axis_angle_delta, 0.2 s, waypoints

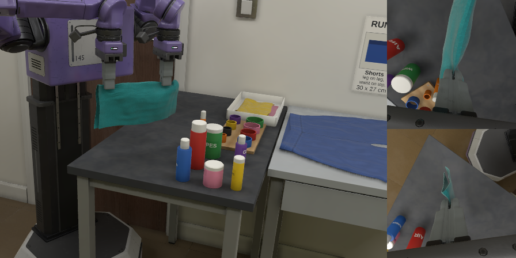R 393 -133 209, 0 0 -100, -95 31 0, 2. L 445 33 208, 0 0 -100, -96 29 0, 2. Base. Camera 1356 -817 517, -64 69 -34, 72 70 7

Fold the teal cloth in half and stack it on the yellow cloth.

right position: 0.0 0.0 0.0; rotation: -0.64 0.42 0.65 0.1; gripper: 0.1
left position: 0.0 0.0 0.0; gripper: 0.0
base: 0.0 0.0 1.7
